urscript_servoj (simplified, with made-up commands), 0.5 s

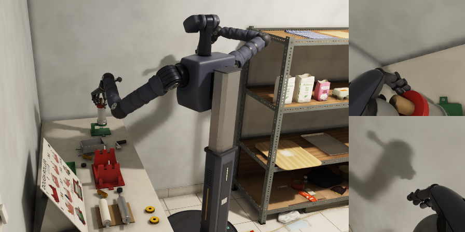R joints 17 112 -7 112 101 -57 22, 457 -438 447, 0 0 -100, 100 0 0, 96, tips 15 -12 123, 21 106 124, 4 106 125, -13 107 122, -28 104 102. L joints 44 27 -31 82 26 -77 28, 671 249 194, 0 0 -100, -100 -7 0, 67, tips 15 -6 124, 23 -88 126, 6 -87 125, -10 -40 65, -21 -39 59. Torso joints 800. Base. Camera -1157 1358 961, 67 -64 -37, -68 -73 4
right: servoj([0.2985, 1.9536, -0.1171, 1.9603, 1.7597, -1.0003, 0.3799])
right: rq_move(0)
right: set_thumb([0.015, -0.012, 0.123])
right: set_index([0.021, 0.106, 0.124])
right: set_middle([0.004, 0.106, 0.125])
right: set_ring([-0.013, 0.107, 0.122])
right: set_little([-0.028, 0.104, 0.102])
left: servoj([0.7706, 0.4767, -0.5435, 1.4321, 0.4479, -1.3371, 0.4819])
left: rq_move(78)
left: set_thumb([0.015, -0.006, 0.124])
left: set_index([0.023, -0.088, 0.126])
left: set_middle([0.006, -0.087, 0.125])
left: set_ring([-0.010, -0.040, 0.065])
left: set_little([-0.021, -0.039, 0.059])
set_torso([0.800])
set_base([0.000, 0.000, 0.0000])

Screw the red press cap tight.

right: servoj([0.2991, 1.9541, -0.1173, 1.9614, 1.7594, -0.9999, 0.3809])
left: servoj([0.8773, 0.1954, -0.5356, 1.1872, -0.1063, -1.7820, 1.2975])
left: rq_move(77)
left: set_thumb([0.015, -0.006, 0.125])
left: set_index([0.023, -0.087, 0.126])
left: set_middle([0.006, -0.088, 0.125])
left: set_ring([-0.010, -0.040, 0.066])
left: set_little([-0.022, -0.039, 0.058])
set_base([0.000, 0.000, 0.0006])
